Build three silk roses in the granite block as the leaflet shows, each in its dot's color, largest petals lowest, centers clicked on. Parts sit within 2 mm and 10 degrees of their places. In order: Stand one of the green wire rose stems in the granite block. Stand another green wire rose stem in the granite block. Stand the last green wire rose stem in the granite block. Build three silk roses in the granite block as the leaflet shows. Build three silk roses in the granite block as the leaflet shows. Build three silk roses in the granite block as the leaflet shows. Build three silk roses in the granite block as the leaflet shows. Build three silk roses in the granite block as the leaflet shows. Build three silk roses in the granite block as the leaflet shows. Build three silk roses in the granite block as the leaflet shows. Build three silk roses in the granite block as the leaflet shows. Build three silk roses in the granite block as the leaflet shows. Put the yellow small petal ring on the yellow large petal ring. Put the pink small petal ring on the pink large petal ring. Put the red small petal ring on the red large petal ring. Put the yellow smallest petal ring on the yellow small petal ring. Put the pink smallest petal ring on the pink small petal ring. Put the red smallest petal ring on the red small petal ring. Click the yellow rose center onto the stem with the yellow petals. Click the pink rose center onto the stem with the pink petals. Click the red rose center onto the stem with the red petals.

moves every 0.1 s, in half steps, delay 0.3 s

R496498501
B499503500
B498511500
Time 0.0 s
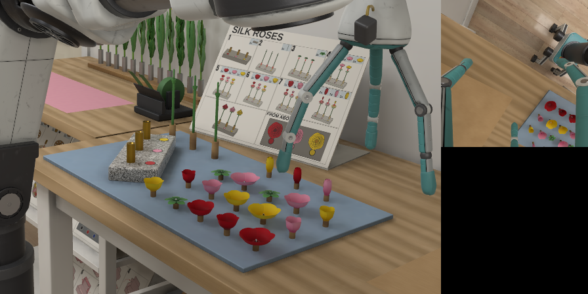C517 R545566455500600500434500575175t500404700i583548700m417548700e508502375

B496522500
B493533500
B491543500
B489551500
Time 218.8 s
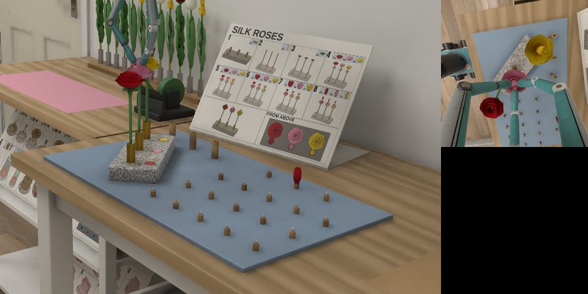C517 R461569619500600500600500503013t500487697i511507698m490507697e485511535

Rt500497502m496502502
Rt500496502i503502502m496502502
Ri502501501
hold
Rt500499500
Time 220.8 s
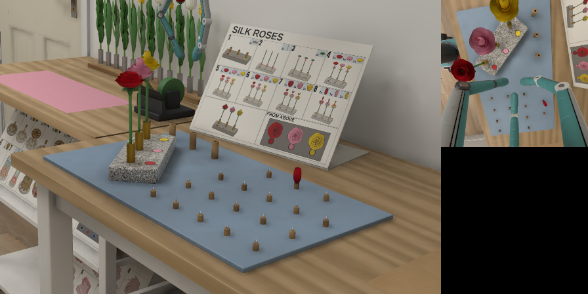C517 R490564609500600500600500503026t500480699i517510699m483510699e488510522

R601570462
R598574464
R596578464
R596580464
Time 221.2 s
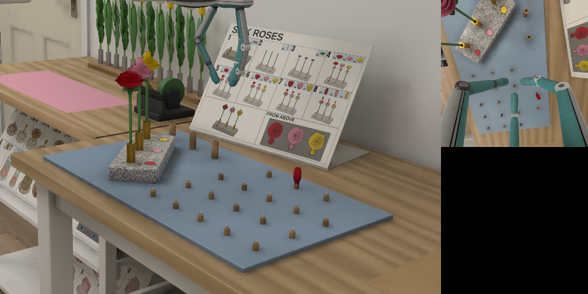C517 R508575602499600500600501503026t500480699i517510699m483510699e489515516

R594582465
R588580467
R580576469
R561562475
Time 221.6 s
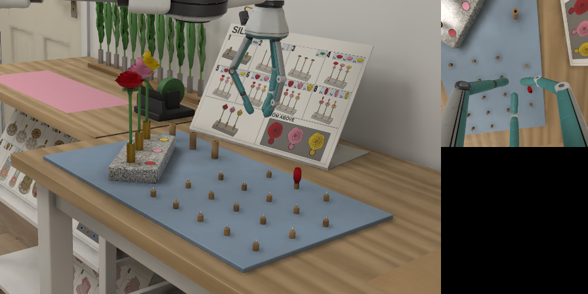C517 R526589596499600500600501503026t500480699i517510699m483510699e489520515

R543546483
R522526491
hold
hold
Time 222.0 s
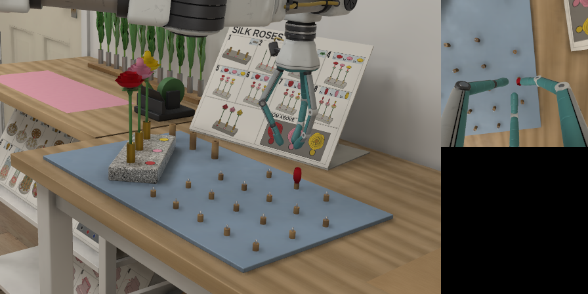C517 R540602590499600500600501503026t500480699i517510699m483510699e489526518

hold
hold
R496508499
R496518499
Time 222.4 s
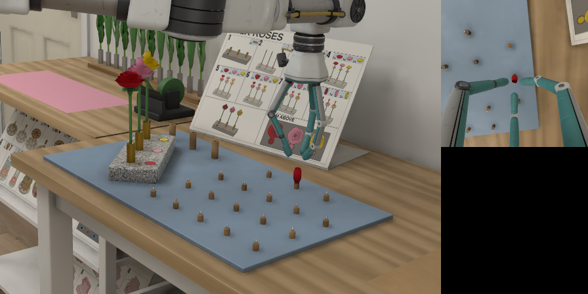C517 R544606589500600500600500503026t500480699i517510699m483510699e488527519

R496534499
R496542501
R496540499
R496530501
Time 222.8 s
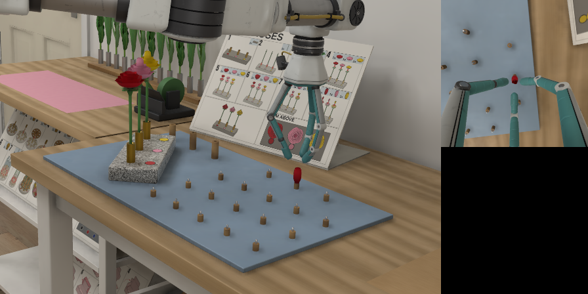C517 R544608589500600500600500503026t500480699i517510699m483510699e488528519

R496518499
hold
hold
Rt500502500i498499500m502499500
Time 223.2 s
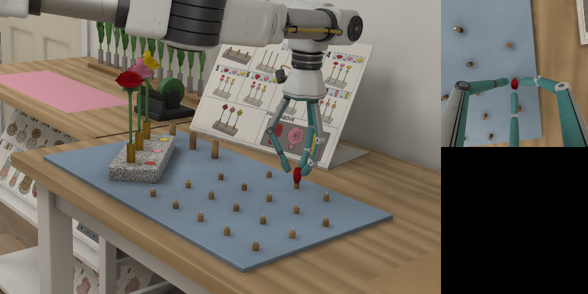C517 R544615589500600500600500503026t500480699i517510699m483510699e488531519

Rt500508500i496498500m504498500
Rt500504500i496498500
Rt500505500i496498500m504498500
Rt500504500i496498500m504498500
Ri496498500m504498500
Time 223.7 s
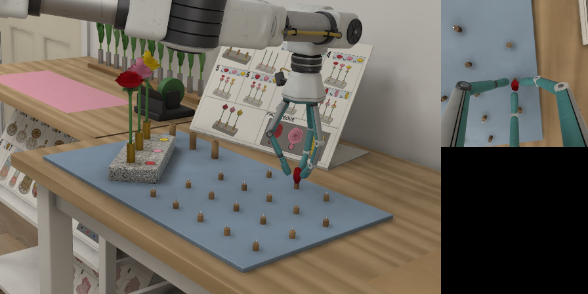C517 R543616589500600500600500503022t500483699i515509699m485509699e488532519

Rt500503499i494497498m505497498
Rt500510495i485491493m515491493
Rt500518492i477486488m524486488
Rt500518492i476486488m524487488
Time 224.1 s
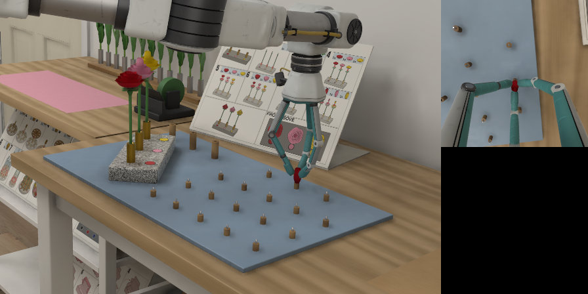C517 R543616589500600500600500503013t500488700i511507700m488507700e488532519

Rm524487489
hold
Rt500516494
hold
